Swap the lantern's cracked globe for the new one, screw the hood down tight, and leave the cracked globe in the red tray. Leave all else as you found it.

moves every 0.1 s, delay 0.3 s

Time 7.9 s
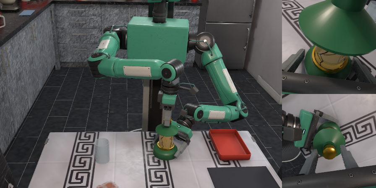C526 R528658505500600500480500402052e455620562 L526693503440550438428500569110e627693594

L499499501500500500490
L499499501500500500490
R499499501500500500465 L499499501500500500490
hold
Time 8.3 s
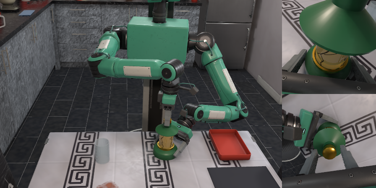C526 R528658505500600500480500402046e455620562 L526694503440550438428500569101e627693594

hold
R499499502500496500500
R499499502500478500500
R499499502500458500500
R499499501500449500500
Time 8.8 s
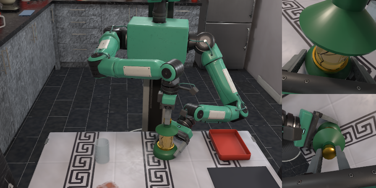C526 R527658505500600500480500402030e455620562 L526693504440550438428500570101e627693594

R499499501500447500500
R499499502500447500500
R499499502500448500500
R499499501500448500500
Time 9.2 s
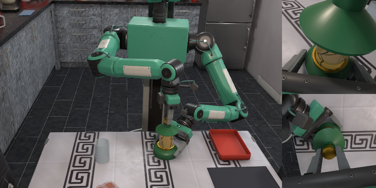C526 R527658505500600500530500404030e455619562 L526694504440550438428500569101e627694594

R499499501501448500500
R499499501501448500500
R499499501500448500500
R499499501500448500500
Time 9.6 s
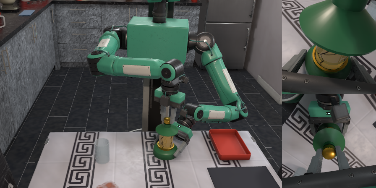C526 R527658505500600500589500454030e454618562 L526694504440550438428500569101e627694594

R499499501500448501500
R499499501500448501500
R499499501500448500500
R499499501500448500500
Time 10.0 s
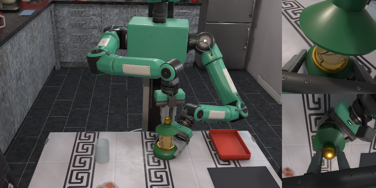C526 R527658505500600500596500529030e454617562 L526694504440550438428500569101e627694594

R500499501500448501500e502502501
R500499501500448501500
R499499501500448500500
R499499502500448500500
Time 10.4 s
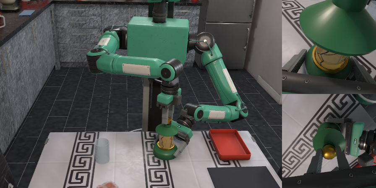C526 R527658505500600500548500588030e454616562 L526694504440550438428500569101e627694594

R499499502500448500500
R500499502500448501500
R499499501500448501500
R499499501500448500500
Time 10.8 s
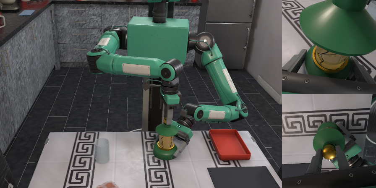C526 R527657505500600500472500596030e454616562 L526693504440550438428500569101e627693594

R499499501501448500500
R499499502500448501500
R499499502500448501500
R499499502500448501500
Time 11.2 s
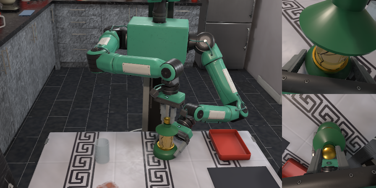C526 R527657505501600500413501549030e454615562 L526693504440550438428500569101e627693594

R499499501500452501500
R499499502500470501500
R499499502500489501500
hold
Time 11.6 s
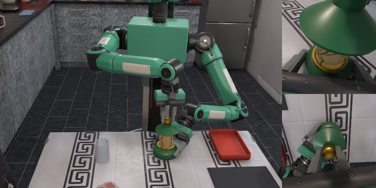C526 R527657505500600500404500473030e454614562 L526693504440550438428500570101e627693594

hold
R498499501500500500512
hold
hold
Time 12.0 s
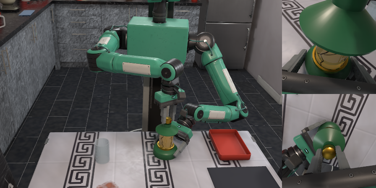C526 R527657505500600500414500449030e454614562 L526693504440550438428500570101e627693594

hold
R500499501500504501500
R500499501500522500500
R499499501500541500500
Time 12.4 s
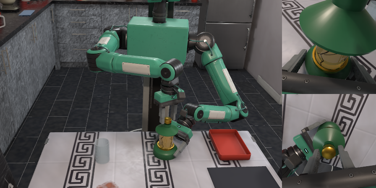C526 R527657505500600500414500449042e454614562 L526694504440550438428500570101e627693594

R498499501500551500500e500506501
R499499501499552500500
R499499501499552500500
R499499501499552500500
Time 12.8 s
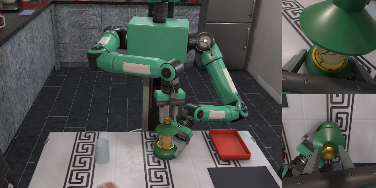C526 R527657505500600500401500488042e454614562 L526694504440550438428500570101e627693594

R499499501500552499500
R499499501500553499500
R499499501500552500500
R499499502499552500500
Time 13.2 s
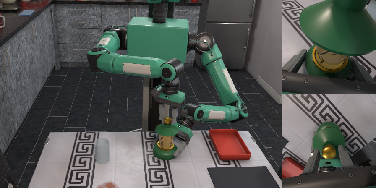C526 R527657505500600500421500561042e454615562 L526694504440550438428500570101e627694594

R499499502499552500500
R499499501500552500500
R500499501500552500500
R500499501499553500500e502505500
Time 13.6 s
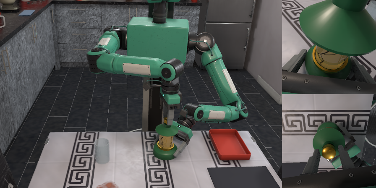C526 R527657505500600500487500599042e454615562 L526694504440550438428500570101e627694594

R499499501499553500500
R499499501500552499500
R499499501500552500500
R499499501499552500500
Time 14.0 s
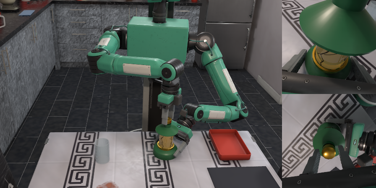C526 R527657505500600500561500579042e454616562 L526694504440550438428500570101e627693594

R499499501499552500500
R499499501500553500500
R499499501500553500500
R499499502499552500500
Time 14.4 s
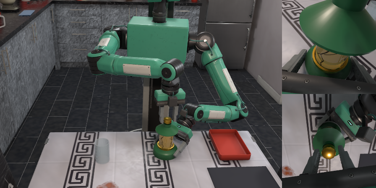C526 R527657505500600500599500513042e455617562 L526694504440550438428500570101e627693594

R499499502499552500500e501506500
R499499501500552499500
R499499501500552500500
R499498501500549500500
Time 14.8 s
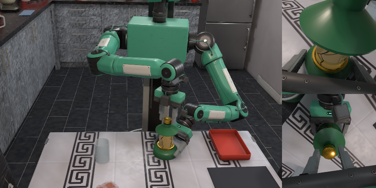C526 R527657505500600500579500439042e455617562 L526694504440550438428500570101e627693594

R500499501500530500500
R499499501500511500500
hold
hold
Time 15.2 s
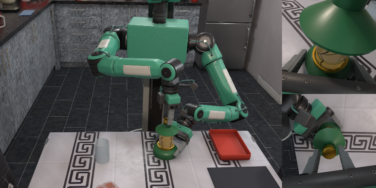C526 R527657505500600500519500402042e455619562 L526693504440550438428500570101e627694594

R499499501500500500460
R499499501500500500460
R500499501500499500468
hold
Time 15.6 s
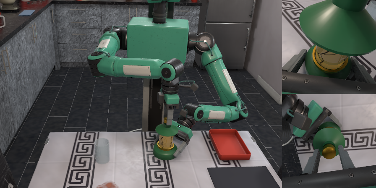C526 R527657505500600500515500401042e455619562 L526693504440550438428500569101e627694594

R499499501500496500500
R499499502500479500500
R499499502500459500500
R499499501500449500500
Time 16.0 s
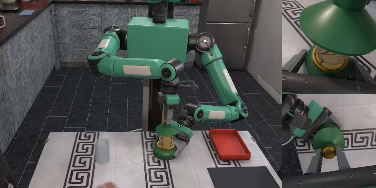C526 R527657505500600500516500401031e455619562 L526693504440550438428500569101e627694594

R499499502500447500500
R499499502500448500500
R499499502501447500500
R499499502501447500500
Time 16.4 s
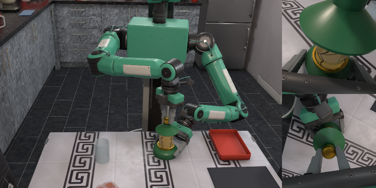C526 R527657505500600500569500428031e455618562 L526693504440550438428500569101e627694594

R499499502500448500500
R499499502500448500500
R499499502501447500500
R499499501501447501500
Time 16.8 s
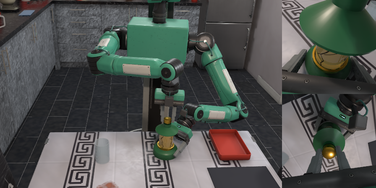C526 R527657505500600500600500498031e454617562 L526693504440550438428500569101e627694594

R499499502500447501500
R499499502500448500500
R499499501500448500500
R499499501500447500500
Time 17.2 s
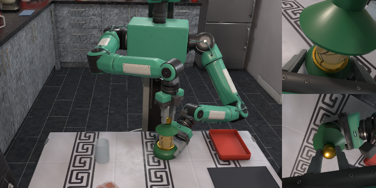C526 R527657505500600500572500570031e454616562 L526693504440550438428500569101e627694594

R499499502500447500500
R499499501500448500500
R499499501501448500500
R499499501500448500500
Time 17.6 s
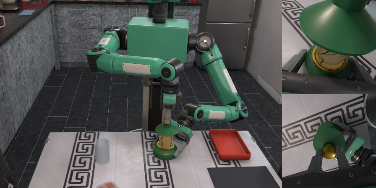C526 R527657505500600500502500600031e454615562 L526693504440550438428500569101e627694594

R499499501500447500500e503502499
R499499501500447501500
R499499502500447501500
R499499502500448501500
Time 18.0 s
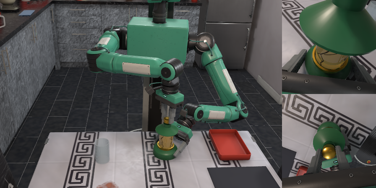C526 R527657505501600500431501572031e454614562 L526693504440550438428500569101e627694594

R499499501501448501500
R499499501501448501500
R499499501500451501500
R499499501500469500500
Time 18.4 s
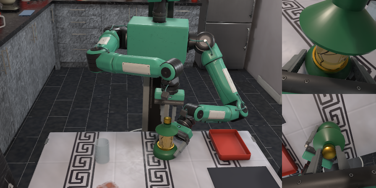C526 R527657505501600500400501501031e454614562 L526693504440550438428500569101e627693594

hold
hold
hold
R499499501500500500511
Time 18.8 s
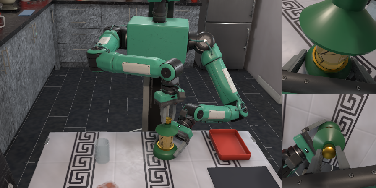C526 R527657505500600500415501447031e454614562 L526693504440550438428500569101e627693594

hold
hold
hold
R499499502499512500500
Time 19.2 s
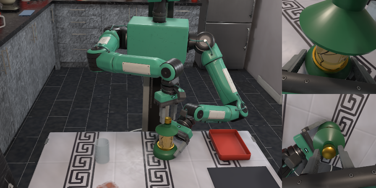C526 R527657505500600500415500447042e454614562 L526693504440550438428500569101e627693594

R499499502499532500500
R499499501500547500500
R500499501500552500500e504506500
R500499501500552500500
R499500501500553500500
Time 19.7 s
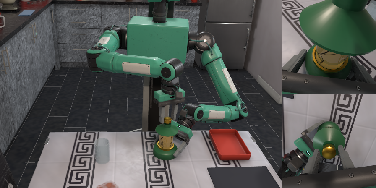C526 R527657505500600500406500467042e454614562 L526693504440550438428500569101e627693594

R498498501499553500500
R499499501499553500500
R499499501499552500500
R499500501500552499500
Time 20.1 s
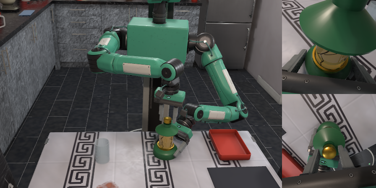C526 R527657505500600500410500543042e455615562 L526693504440550438428500569101e627694594

R499499501500553499500
R499499501500553500500
R499499502499552500500
R499499501499552500500
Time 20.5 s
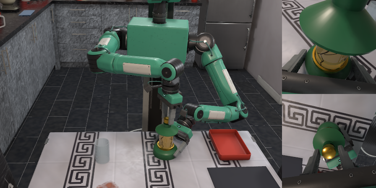C526 R527657505500600500467500594042e454615562 L526693504440550438428500569101e627694594

R499499501500552500500
R500499501500553500500e503505500
R499499501499553500500
R499499502499552500500
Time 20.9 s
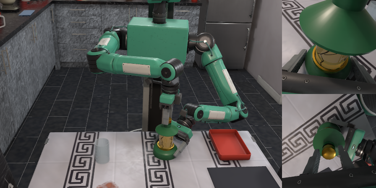C526 R527657505500600500544500590042e454615562 L526693504440550438428500569101e627694594

R499500502500552500500
R499499501500553499500
R499499501499553500500
R499498501499552500500
